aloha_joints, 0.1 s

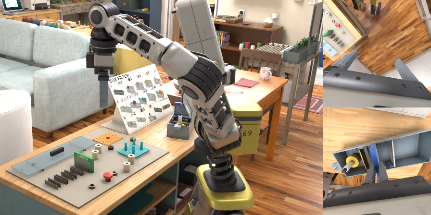R joints 93 134 -97 74 -90 85 -40, -14 -708 131, 0 1 -100, -35 -94 -1, 11. L joints 154 36 -123 77 -44 111 -145, 392 242 512, 0 0 -100, 0 100 0, 110. Torso joints 447. Base. Camera 382 1289 878, -13 -93 -35, -99 12 5
[2.693, 0.624, -2.143, 1.347, -0.772, 1.944, -2.529, 1.00, 1.619, 2.334, -1.700, 1.287, -1.574, 1.476, -0.691, 0.10, 0.447, 0.000, 0.000, 0.000]

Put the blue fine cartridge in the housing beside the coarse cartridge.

[2.693, 0.623, -2.143, 1.347, -0.772, 1.944, -2.528, 1.00, 1.629, 2.332, -1.720, 1.282, -1.576, 1.462, -0.694, 0.00, 0.447, 0.000, 0.000, 0.000]
